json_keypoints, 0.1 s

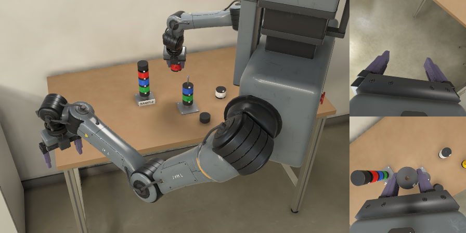R 536 -613 1052, 12 -44 -89, -97 -26 -1, 49. L 620 140 1164, 6 -5 -100, -56 -83 0, 94. Base. Camera -82 923 2198, 28 -70 -66, -93 -37 -1
{"right": {"points": [521.0, -560.4, 1158.6, 568.9, -604.7, 1052.2, 502.6, -622.2, 1051.7]}, "left": {"points": [612.0, 145.3, 1283.6, 587.6, 92.5, 1164.2, 651.7, 186.7, 1163.8]}, "base": [0.0, 0.0, 0.000]}

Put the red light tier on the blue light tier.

{"right": {"points": [499.3, -556.6, 1164.7, 534.0, -608.1, 1057.9, 475.2, -614.1, 1058.0]}, "left": {"points": [611.9, 145.2, 1283.6, 587.5, 92.3, 1164.2, 651.6, 186.6, 1163.8]}}
